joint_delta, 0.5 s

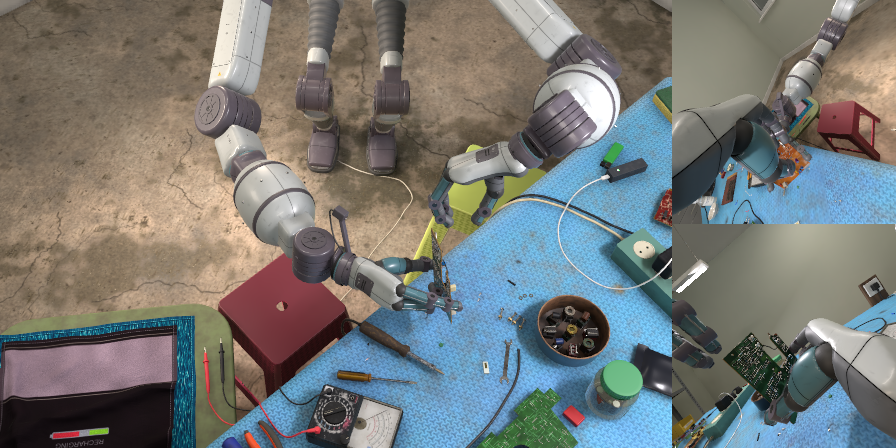R joints 103 10 -50 58 128 -33 -11, 994 198 116, -17 96 -21, 90 24 35, 69, tips 21 -5 154, 21 119 155, 8 49 133. L joints 119 38 -44 75 97 -91 -61, 908 224 223, 26 -6 -96, 2 100 -6, 31, tips 22 -32 153, 30 -84 155, 5 -84 154. Torso joints 169. Camera 1746 44 1397, -56 -3 -83, -6 100 0

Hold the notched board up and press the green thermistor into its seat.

R526521509464522527539485t501533502i502466502m500500499 L487523509516518510438499t500500500i501499500m500500500
